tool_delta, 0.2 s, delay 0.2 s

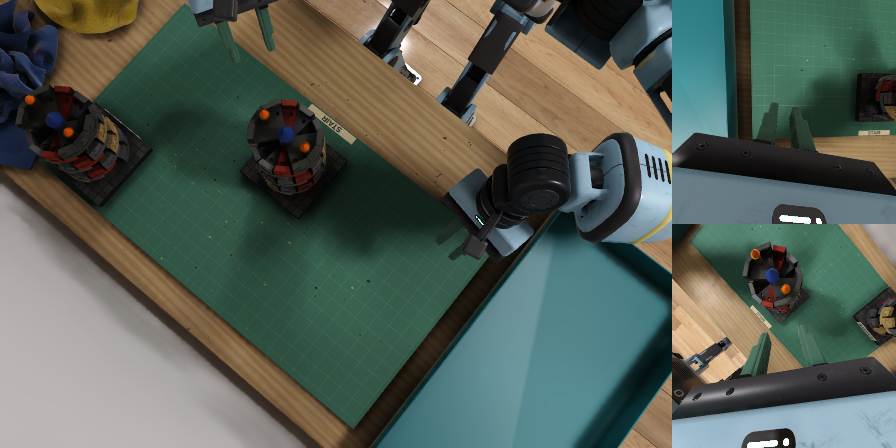R -120 815 393, 12 93 -36, -94 -1 -35, 39. L 160 918 138, -34 90 -27, -63 -1 78, 18. Base. Camera 1080, -1 98 18, 100 1 0

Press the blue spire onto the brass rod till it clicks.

R462502480500499500500 L500500500 B500500500
